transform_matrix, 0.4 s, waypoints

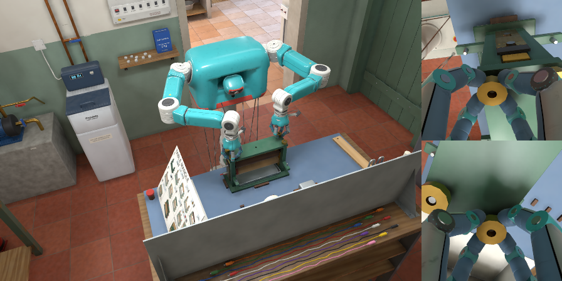R 518 -171 232, -1 -1 -100, 97 -25 -1, 20, tips 0 -17 123, 17 0 123, 0 16 123, -17 0 123. L 460 100 230, 0 0 -100, 79 61 0, 21, tips 0 17 122, 17 0 121, 0 -17 121, -18 0 122. Base. Camera 1503 -507 1292, -72 18 -67, 31 95 -8
right matrix: 0.246 0.969 -0.010 0.518 0.969 -0.246 -0.011 -0.171 -0.013 -0.007 -1.000 0.232; gripper: 0.020; thumb: 0.000 -0.017 0.123; index: 0.017 0.000 0.123; middle: 0.000 0.016 0.123; ring: -0.017 0.000 0.123
left matrix: -0.607 0.794 -0.001 0.460 0.794 0.607 0.001 0.100 0.002 0.000 -1.000 0.230; gripper: 0.021; thumb: 0.000 0.017 0.122; index: 0.017 0.000 0.121; middle: 0.000 -0.017 0.121; ring: -0.018 0.000 0.122
base: 0.000 0.000 0.000

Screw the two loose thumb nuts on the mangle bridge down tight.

right matrix: 0.938 0.346 -0.008 0.518 0.346 -0.938 -0.008 -0.170 -0.010 0.005 -1.000 0.232; gripper: 0.005; thumb: 0.000 -0.001 0.114; index: -0.007 0.000 0.109; middle: 0.000 -0.008 0.109; ring: 0.007 0.000 0.109
left matrix: 0.308 0.952 0.002 0.459 0.952 -0.308 -0.003 0.099 -0.002 0.003 -1.000 0.231; gripper: 0.006; thumb: 0.000 0.005 0.115; index: -0.002 0.000 0.111; middle: 0.000 0.002 0.111; ring: 0.002 0.000 0.111
